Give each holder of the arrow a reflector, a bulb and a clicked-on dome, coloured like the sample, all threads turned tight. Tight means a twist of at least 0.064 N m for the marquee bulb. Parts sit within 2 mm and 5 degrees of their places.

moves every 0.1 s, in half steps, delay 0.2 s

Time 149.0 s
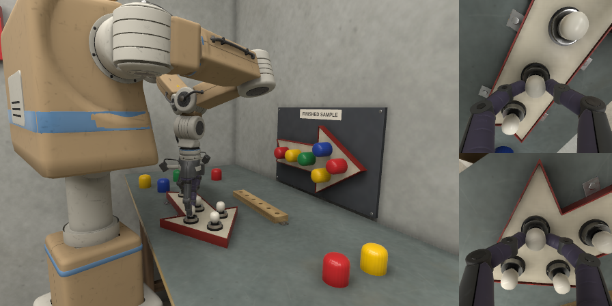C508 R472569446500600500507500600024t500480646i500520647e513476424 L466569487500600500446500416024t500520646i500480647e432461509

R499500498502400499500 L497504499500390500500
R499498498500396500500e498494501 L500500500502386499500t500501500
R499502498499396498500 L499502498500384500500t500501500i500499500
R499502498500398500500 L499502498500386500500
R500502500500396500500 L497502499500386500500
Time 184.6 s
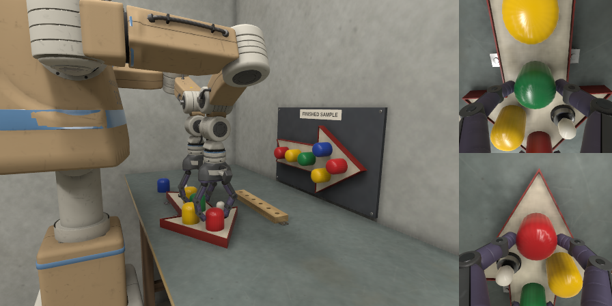C508 R490569435500600500409500459049t500468645i500534647e506473392 L474569469500600500591500541049t500533645i500467647e451472508

R497480499t500489500i500509500 L497482499t500511501i500489500
R499466498 L496472505i500495500
R502446492t500500501 L485470536
R506428480e507434474 L467474572
R515424455e511424453 L454484600
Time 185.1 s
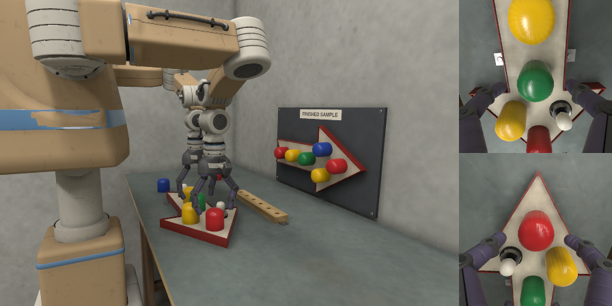C508 R490563435500600500409500459075t500454645i500545646e506469391 L474564471500600500591500541076t500547646i500454646e451469510

R525434430e517436426 L446494609
R534456408 L439500614
R538480398 L438502612
R538494396498498501500 L434502612
R537500401 L430500610
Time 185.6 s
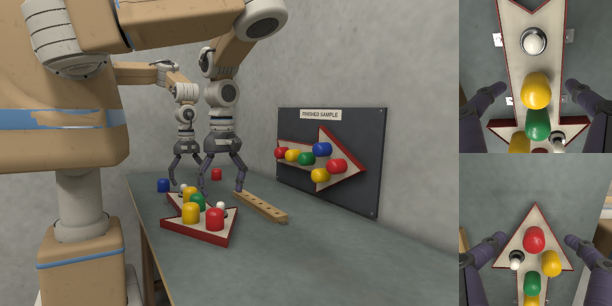C508 R496547419500600501409501459074t500454646i500545646e510454376 L461561497500600500591500541076t500547646i500454646e438464533

R530502420 L425500606500498500500e394492569
R521502440 L422502605e388492558
R510502468 L421506599e384500549
L422510591e384522537
L434516572e408526522
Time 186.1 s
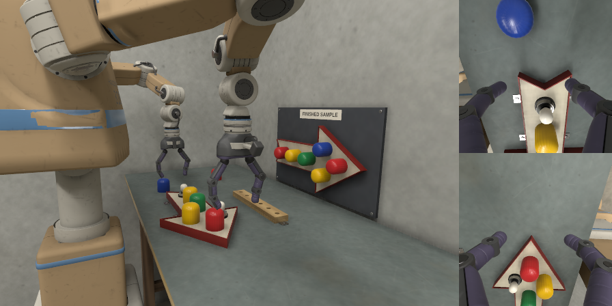C508 R505546398500600500409500458074t500454646i500545646e511454350 L440561528501600499591500542076t500547646i500454646e404463556

L454522548e441522511
L475514525
hold
hold
L501502497
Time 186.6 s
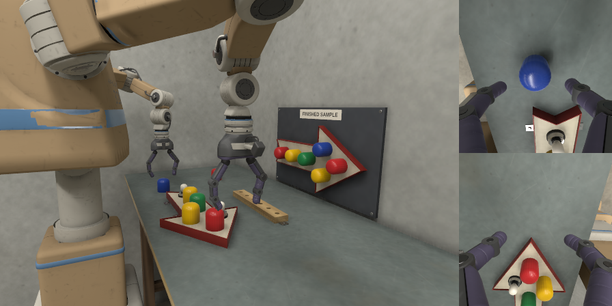C508 R505546398500600500409500458074t500454646i500545646e511454350 L430564540500600499591500542076t500547646i500454646e389467559

L499506498t500495500i500505501
L498522497
L498538497i500505500
L498542497t500496500i500505500
L499536498t500496500i500505500e508528497
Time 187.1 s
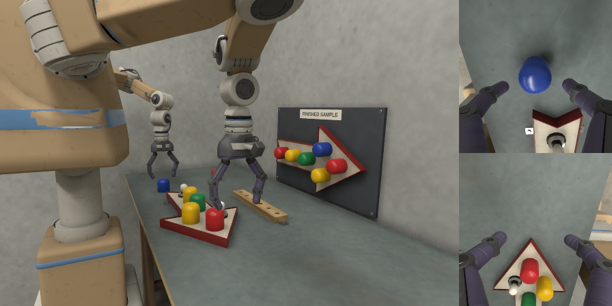C508 R505546398500600500409500458074t500454646i500545646e511454350 L430567539500600500591500542068t500543646i500458647e389468559

R499500498 L497528499t500495500i500505500
L497518499t500495500i500505500
L499508498t500495500i500505500
Lt500495500i500505500
Lt500495500i500505500
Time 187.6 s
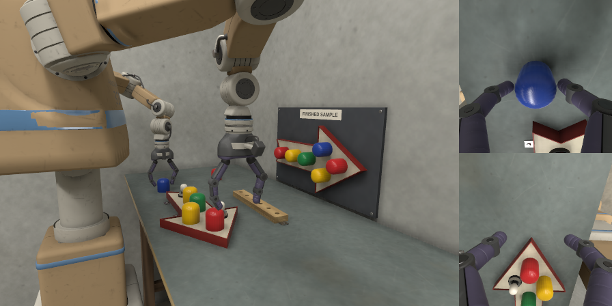C508 R505546398500600500409500458074t500454646i500545646e511454350 L430575539500600500591500542055t500536646i500464647e391473559

Lt500495500i500506500
Lt500494498i500509498
Lt500480494i500529490
Lt500468487i500545478
Lt500465485i500549474
L499498498t500464484i500549474
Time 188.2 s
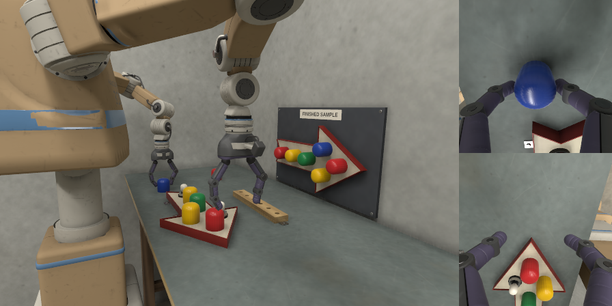C508 R505546398500600500409500458074t500454646i500545646e511454350 L430575539500600500591500542046t500531646i500469647e391474559

L499488498t500465485
L499472498
L505444492i500550474
L515418483
L538414462501500502500
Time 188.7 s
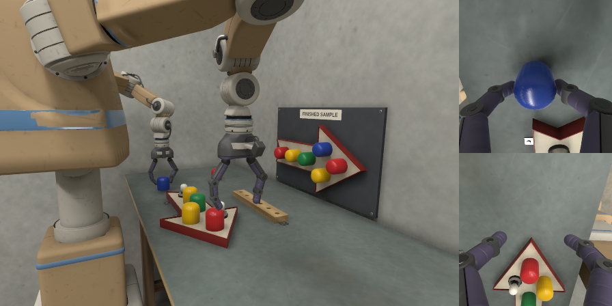C508 R505546398500600500409500458074t500454646i500545646e511454350 L430572539500600500591500542044t500530645i500470646e390472559

L560424441
L576452426e605460472
L583476417e617460457
L590492413e620474444
L590500413e614492433
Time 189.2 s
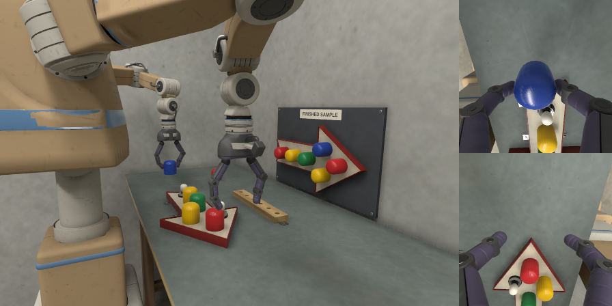C508 R505546398500600500409500458074t500454646i500545646e511454350 L442553528500600500591500542044t500530645i500470646e403462556

L588502414e600498430
L589502412
L590502410
L588500414
L585500416
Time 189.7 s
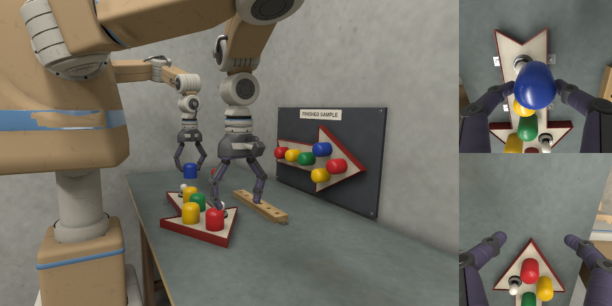C508 R505546398500600500409500458074t500454646i500545646e511454350 L468552503499600500591501542044t500530645i500470646e436460534

L582502420
L569502433
L549500453
L526500474
hold
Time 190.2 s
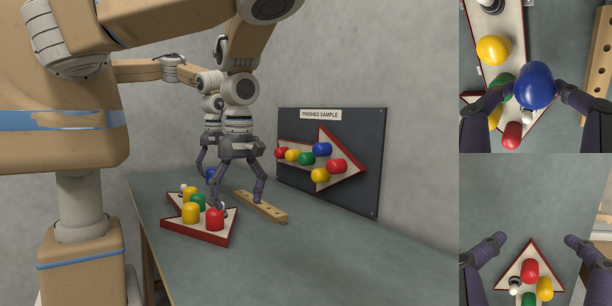C508 R505546398500600500409500458074t500454646i500545646e511454350 L489552483499600500591501542044t500530645i500470646e450462511

hold
hold
hold
hold
hold
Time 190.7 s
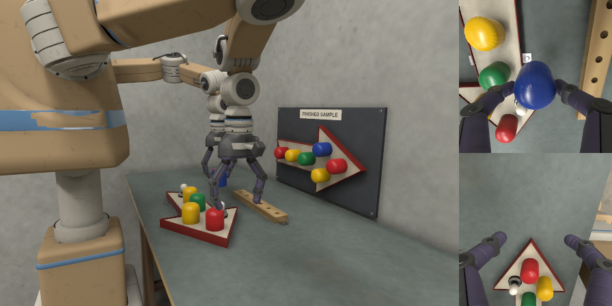C508 R505546398500600500409500458074t500454646i500545646e511454350 L491552481500600500591500542044t500530645i500470646e450462509

L497502502
hold
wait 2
B499501496
B497505486
B495510471
